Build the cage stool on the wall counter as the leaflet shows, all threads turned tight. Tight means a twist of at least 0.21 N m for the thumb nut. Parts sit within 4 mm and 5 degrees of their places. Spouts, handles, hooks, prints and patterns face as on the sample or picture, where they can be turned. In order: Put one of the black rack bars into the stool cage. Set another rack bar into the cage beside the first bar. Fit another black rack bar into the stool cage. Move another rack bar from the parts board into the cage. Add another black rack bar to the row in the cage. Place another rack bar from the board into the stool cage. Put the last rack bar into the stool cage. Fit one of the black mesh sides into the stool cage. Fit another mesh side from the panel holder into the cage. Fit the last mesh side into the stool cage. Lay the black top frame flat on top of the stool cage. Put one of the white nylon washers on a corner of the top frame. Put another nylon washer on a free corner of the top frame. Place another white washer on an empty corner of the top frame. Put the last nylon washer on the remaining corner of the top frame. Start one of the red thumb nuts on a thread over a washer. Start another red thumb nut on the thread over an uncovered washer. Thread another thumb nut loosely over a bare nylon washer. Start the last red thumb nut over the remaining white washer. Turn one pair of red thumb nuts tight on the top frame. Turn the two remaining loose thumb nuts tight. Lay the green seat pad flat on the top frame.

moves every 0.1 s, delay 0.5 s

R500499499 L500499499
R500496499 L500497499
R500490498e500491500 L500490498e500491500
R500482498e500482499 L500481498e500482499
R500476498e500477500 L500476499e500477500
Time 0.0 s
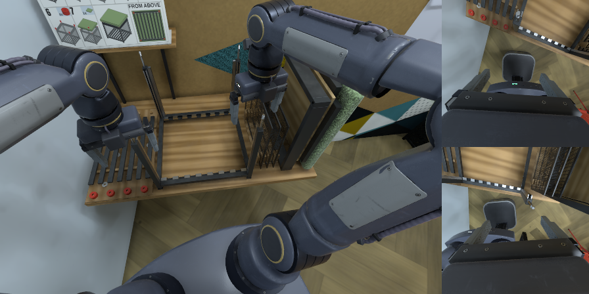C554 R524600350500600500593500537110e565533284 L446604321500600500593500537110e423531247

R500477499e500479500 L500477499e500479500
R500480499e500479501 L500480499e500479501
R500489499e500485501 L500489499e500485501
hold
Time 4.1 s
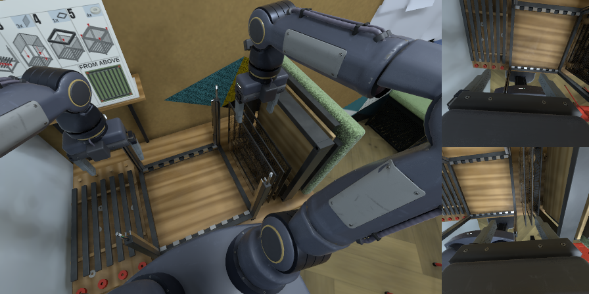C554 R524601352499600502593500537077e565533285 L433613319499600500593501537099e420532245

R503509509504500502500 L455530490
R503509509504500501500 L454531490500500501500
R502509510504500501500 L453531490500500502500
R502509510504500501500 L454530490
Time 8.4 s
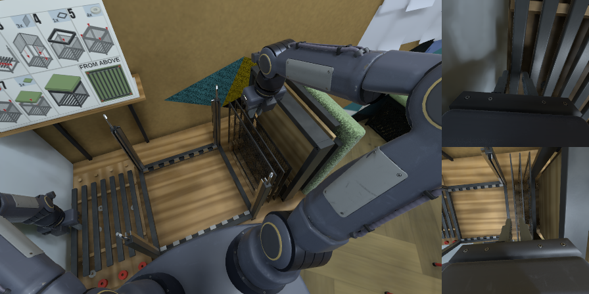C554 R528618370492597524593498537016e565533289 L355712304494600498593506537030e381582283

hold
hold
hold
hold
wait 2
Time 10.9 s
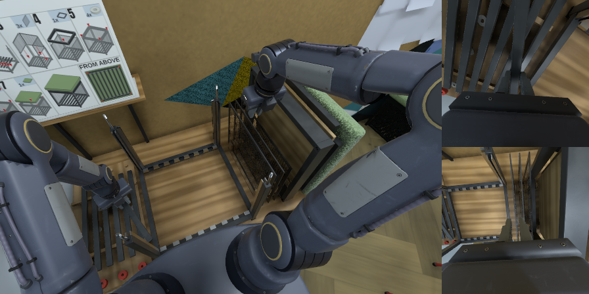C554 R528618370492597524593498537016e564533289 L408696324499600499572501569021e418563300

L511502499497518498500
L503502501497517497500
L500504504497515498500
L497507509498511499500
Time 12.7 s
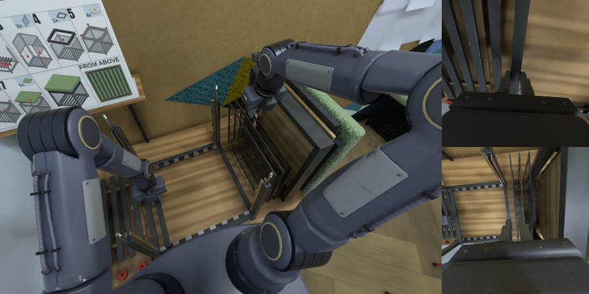C554 R528618370492597524593498537016e564533289 L436701328503600492593500537021e432568308

L497514504504500501500
L498511503505500502500
L499511500505500502500
L500506499503500501500
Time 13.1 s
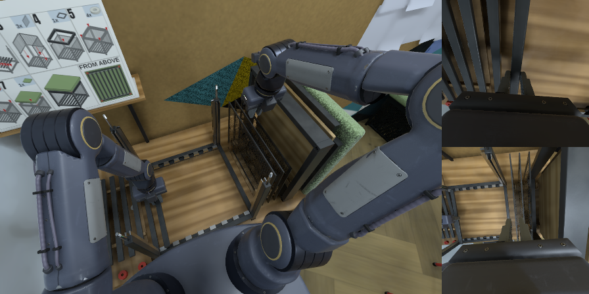C554 R528618370492597524593498537016e564533289 L435704328503600492593500537021e432569309

hold
hold
L499501499501500500510
hold
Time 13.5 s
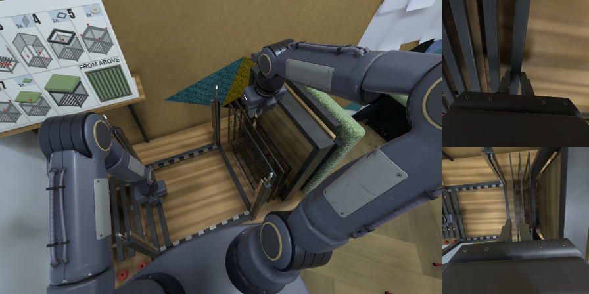C554 R528618370492597524593498537016e564533289 L435710330501600498593500537021e433575312

L499500499
L499498499
L500487499
L498476498
L490466496
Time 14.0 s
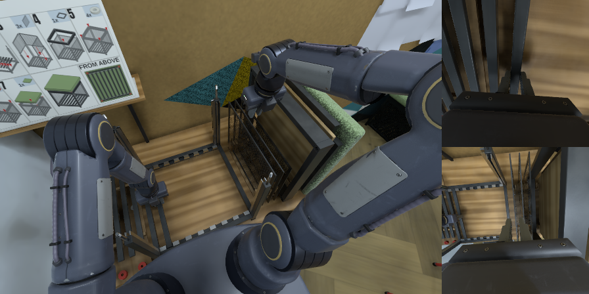C554 R528618370492597524593498537016e564533289 L435711330500600500593500537021e434576312

L479464492
L464474488
L453488484
L449497483
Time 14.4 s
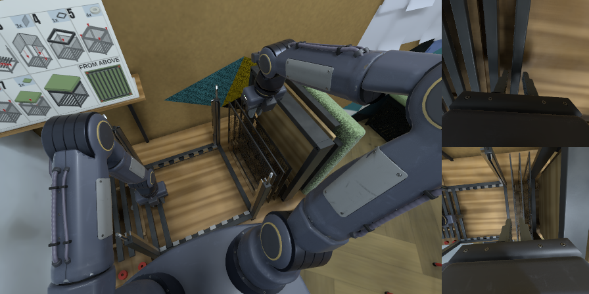C554 R528618370492597524593498537016e564533289 L434709330500600500593500537031e434574311

L449499483
L449499483
L450500483
L448500483
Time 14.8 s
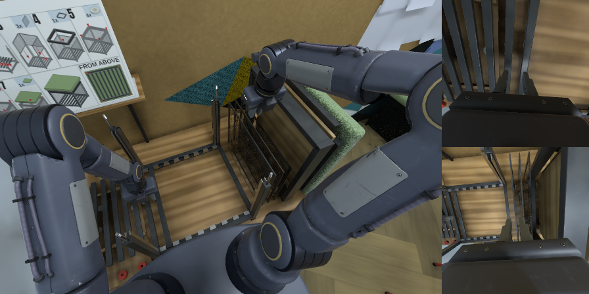C554 R528618370492597524593498537016e564533289 L425696327500600500593500537031e427563303

L449500483
L449499483
L450500483
L451504484
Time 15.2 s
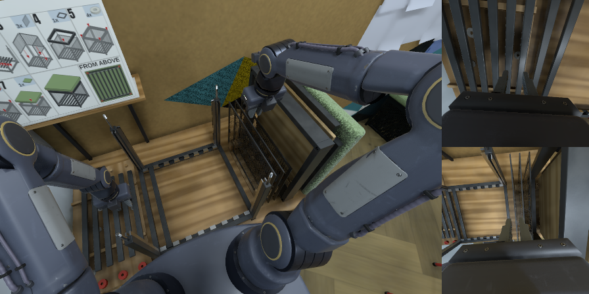C554 R528618370492597524593498537016e564533289 L404695320501600500593499537031e410562295

L458509486
L472515490
L488518495
L497512498
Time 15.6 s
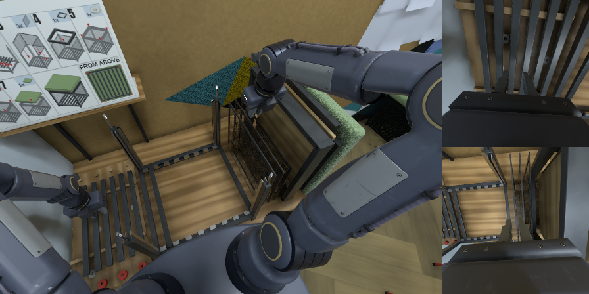C554 R528618370492597524593498537016e565533289 L382695313501600500593499537031e395564286

hold
hold
hold
hold
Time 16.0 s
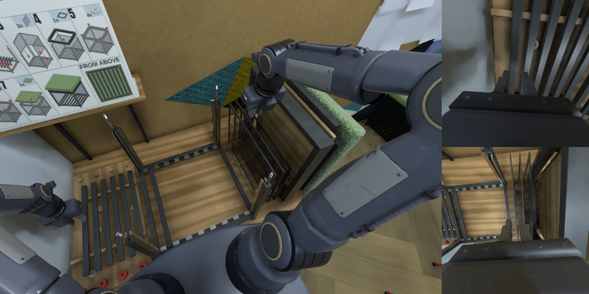C554 R528618370492597524593498537016e565533289 L364699308501600500593499537031e385571279

hold
hold
L501499500
hold
hold
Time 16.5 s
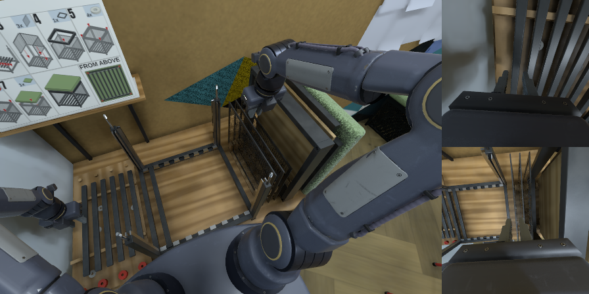C554 R528618370492597524593498537016e565533289 L363702308500600500593500537031e384573280

hold
L501511499
L501521500
L501524500
L501521500
L501512499
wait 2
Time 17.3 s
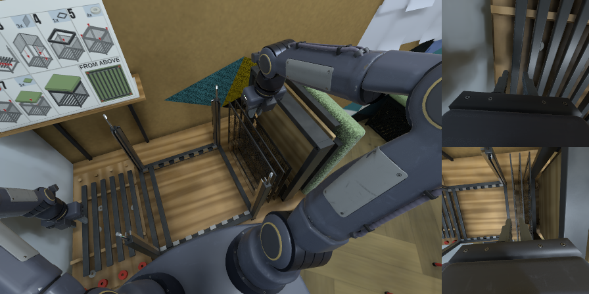C554 R528618370492597524593498537016e565533289 L364705308500600500593500537031e383574281

hold
L501499499500500501479
hold
hold
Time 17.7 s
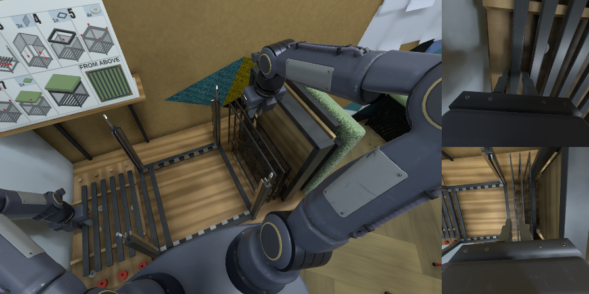C554 R528618370492597524593498537016e565533289 L364713308500600500593500537031e382582283

hold
hold
hold
hold
hold
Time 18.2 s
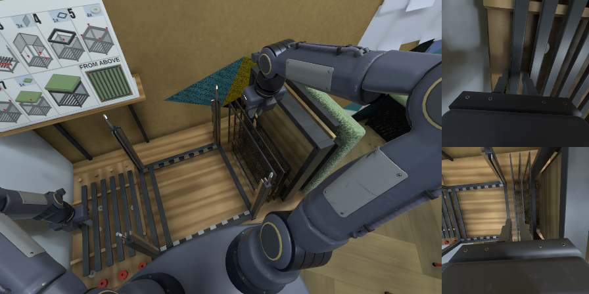C554 R528618370492597524593498537016e565533289 L364713308500600500593501537031e382581284

L500487501
L501475504
L512466509501497500500
L525466514500493500500
L539475517500489500500
L549489518500487500500
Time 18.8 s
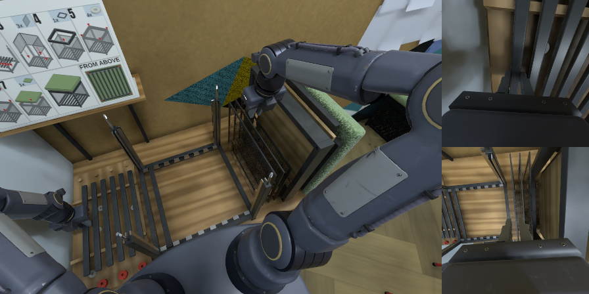C554 R528618370492597524593498537016e565533289 L364712308500600500593500537020e382581284

L553496519500487500500
L553497519500487499500
L553497517500488499500
L554496516500488500500
